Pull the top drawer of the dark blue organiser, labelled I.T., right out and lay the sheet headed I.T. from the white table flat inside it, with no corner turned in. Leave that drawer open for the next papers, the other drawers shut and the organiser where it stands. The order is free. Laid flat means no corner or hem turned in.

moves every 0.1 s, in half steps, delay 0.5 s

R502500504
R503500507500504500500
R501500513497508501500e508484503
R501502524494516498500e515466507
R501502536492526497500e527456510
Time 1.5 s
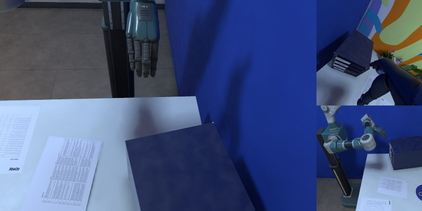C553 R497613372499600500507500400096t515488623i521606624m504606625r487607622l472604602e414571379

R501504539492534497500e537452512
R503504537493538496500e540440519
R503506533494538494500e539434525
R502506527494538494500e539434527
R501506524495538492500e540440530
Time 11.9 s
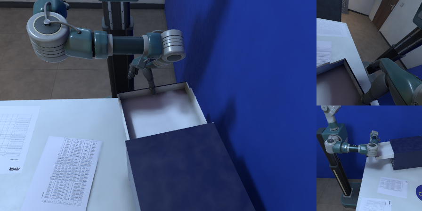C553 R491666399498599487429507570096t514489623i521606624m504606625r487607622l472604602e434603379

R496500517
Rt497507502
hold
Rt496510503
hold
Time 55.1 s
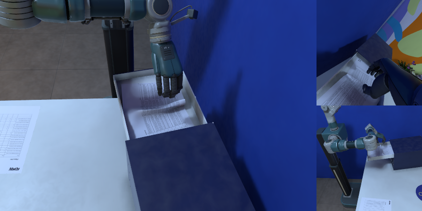C553 R515641373500600500533500406036t516523624i521573625m504575625r487574622l472576609e423579378

R499548502e503544502
R502542501e496554502
R502538501e498548503
R500526500e501526503
R499514502e499514502
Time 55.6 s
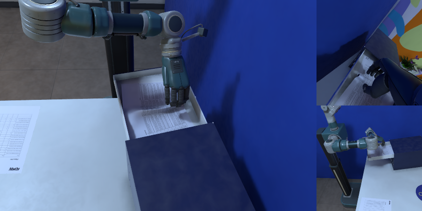C553 R521657376500600500527500404034t515523624i521572625m504573625r487573622l472575609e435588378

R501506503e502506501
hold
hold
hold
hold
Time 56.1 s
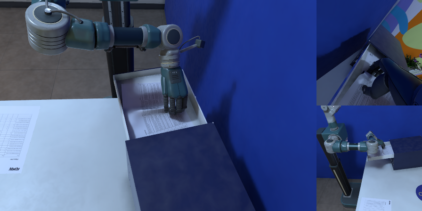C553 R521666375500600500527500404036t515521624i521572625m504573625r487573622l472575609e435597379

hold
R499500502
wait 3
Rt500495500i500505500m500505500r500505500l500505500
R499506502t500489500i500510500m500512500r500510500l501509500
R499510502t500485501i500515501m500517500r500515500l501512500
R501510503t500483500i500517500m500521500r500517500l501512499
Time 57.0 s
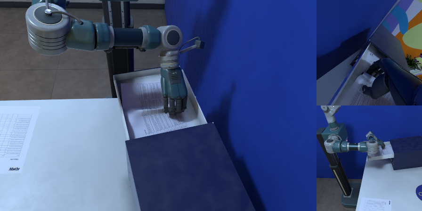C553 R521666375500600500527500404036t515521624i521572625m504573625r487573622l472575609e435598379

Rt500478499i500517500m500525499r500517500l500512497
R501508503t501473496i500517499m500528498r500517500l500512495
R501506503t501476494i500512498m500526497l500509496
Rt501488496i500506499m500519497r500507500l499508496
Rt500501501
R501502503t499506503m500492503
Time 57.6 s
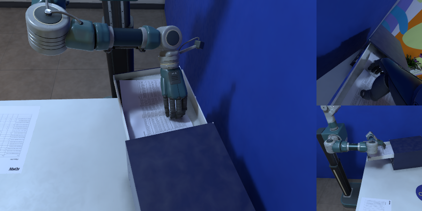C553 R521667375500600499527499404070t515506625i521591626m504591625r487592622l473591609e435598379

Rt499506503m500487504
R503504502m500488503r500501499
Rt500503501m500489502
Rt500503501m500489502
Rm500489502
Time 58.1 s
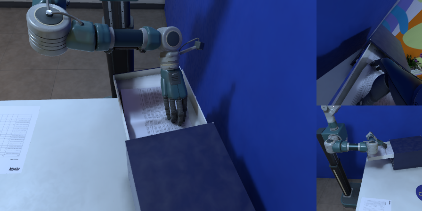C553 R521667375500600499527499404096t516483621i521607624m504621621r487607622l472604603e435599379

Rt501503501m500489502r500499500
Rt501503501m500490502
R501504506m500490502
Rm500491503
hold
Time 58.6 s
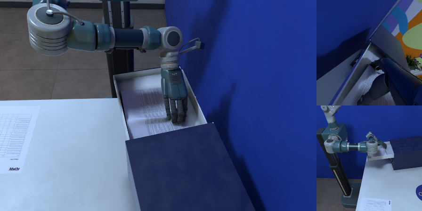C553 R522667375500600499527499404096t515486622i521606624m504611624r487608621l472604602e436599379

R501506506
Rt500499500
R503506507m501494501
hold
Rm501495501
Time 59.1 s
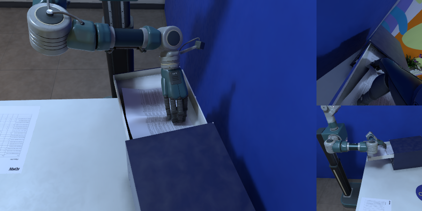C553 R522667375500600498527498404096t515489623i521606624m504605625r487607621l472604602e436598379

hold
Rm501496501
hold
Rm501497501
hold
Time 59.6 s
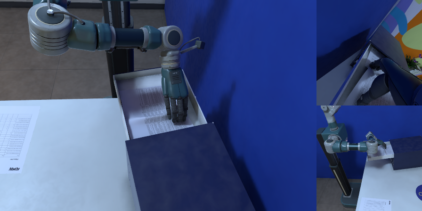C553 R522667375500600498527498404096t515488623i521606624m504604626r487607621l472604602e436598379

hold
R502504504m501498501
hold
R502498504
R502488504e493508500
R501470503504500500500m501499500e491502499
R499450502m500502499
R499430502502498501500m499503499
R496416500502498501500
R489408498
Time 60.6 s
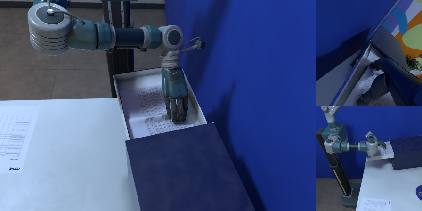C553 R522666376500600499527499404096t515488623i521606624m504604626r487607621l472604602e436598379

R479408496
R459420493
R439434487
R426448486
R421458486e415488503
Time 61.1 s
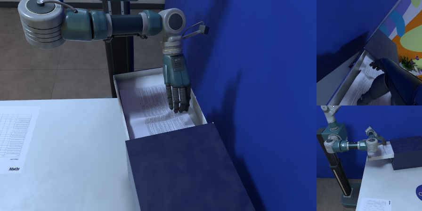C553 R521651375500600501527501404096t515488623i521606624m504606625r487607621l472604602e434592378

R429468488e425490507
R443476490e438492508
R462482493
R479490496
R491496499
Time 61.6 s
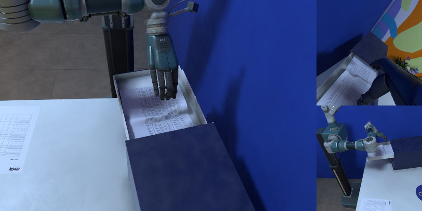C553 R508633372500600502527502404096t515488623i521606624m504606625r487607621l472604602e421581377

hold
hold
hold
hold
hold
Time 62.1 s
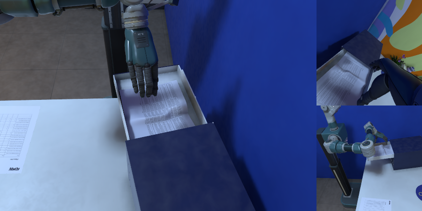C553 R496628369500600502527502404096t515488623i521606624m504606625r487607621l472604602e407579379

hold
hold
hold
hold
hold
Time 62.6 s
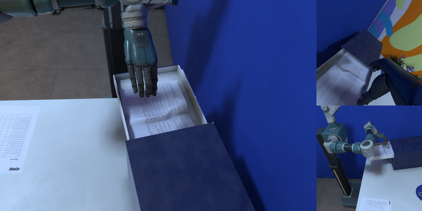C553 R496628369500600502527502404096t515488623i521606624m504606625r487607621l472604602e406579379

hold
hold
hold
hold
hold
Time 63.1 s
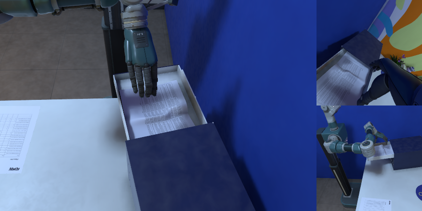C553 R496628369500600502527502404096t515488623i521606624m504606625r487607621l472604602e406579379

done
